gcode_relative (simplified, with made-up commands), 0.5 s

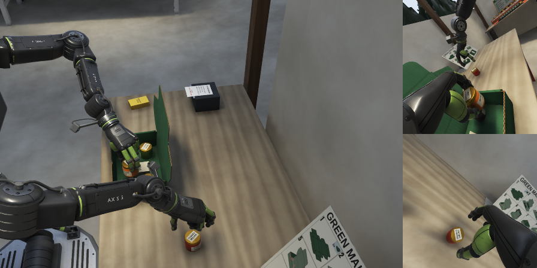R 627 -322 115, 0 0 -100, 100 -1 0, 81, tips 15 -1 125, 24 94 126, 6 95 125, -10 40 66, -22 39 60. L 467 -67 128, 19 -31 -93, -49 79 -37, 45, tips 14 -15 124, 23 -75 125, 6 -76 125, -10 -43 56, -22 -42 50. Base. Camera 529 -906 989, 16 73 -67, 98 -20 1

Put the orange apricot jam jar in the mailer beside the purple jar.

T1 G91 G1 X0.0 Y0.0 Z0.0 A0.0 B0.0 C0.0 S71.1
T1 M100 (thumb) 0.1 4.4 -0.5
T1 M100 (index) -0.1 -1.7 -0.2
T1 M100 (middle) -0.1 -1.1 0.0
T1 M100 (ring) 0.7 -0.3 0.5
T1 M100 (little) 0.3 0.1 0.6
T2 G91 G1 X-0.3 Y0.6 Z-3.0 A0.1 B0.1 C0.4 S30.5
